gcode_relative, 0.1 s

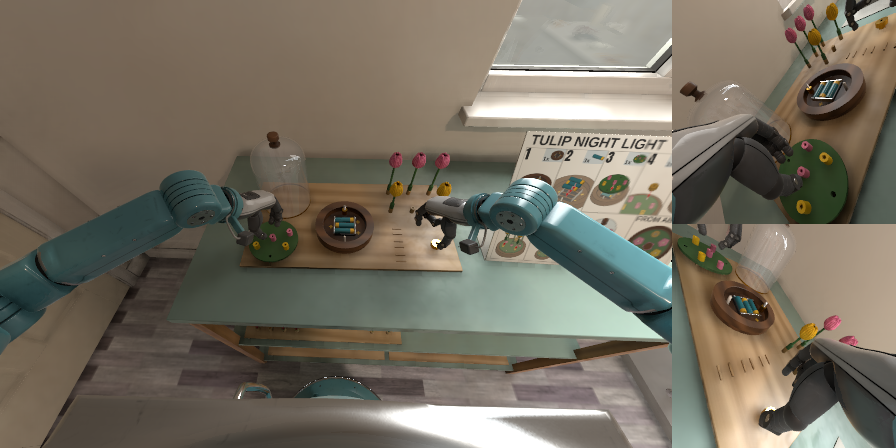R 479 -215 64, 0 0 -100, 86 50 0, 40, tips 15 9 125, 15 84 125, 6 44 74. L 478 169 74, 0 0 -100, -91 42 0, 28, tips 15 -25 124, 23 -68 125, 6 -68 125. Base. Camera 144 1 548, 59 1 -80, 2 -100 0

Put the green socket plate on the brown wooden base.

T1 G91 G1 X-1.3 Y-7.0 Z0.0 A0.1 B-0.2 C-1.9 S40.1
T2 G91 G1 X0.0 Y0.0 Z0.0 A0.0 B0.0 C0.0 S28.1
